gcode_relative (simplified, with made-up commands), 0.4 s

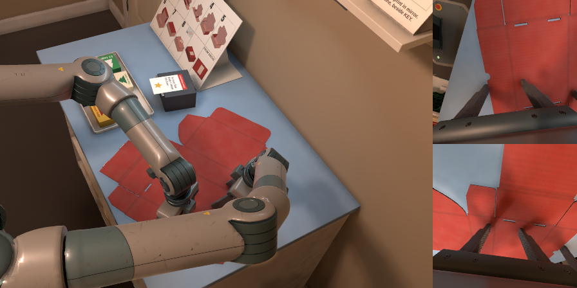R 668 -195 779, -13 41 -90, -95 -32 0, 80. L 502 -188 775, 5 1 -100, 95 31 5, 93. Base. Camera 106 -643 1900, 47 42 -78, 74 -67 8

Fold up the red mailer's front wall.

T1 G91 G1 X0.7 Y-0.1 Z-0.7
T2 G91 G1 X1.6 Y0.2 Z9.6 A0.0 B0.0 C0.0 S90.0
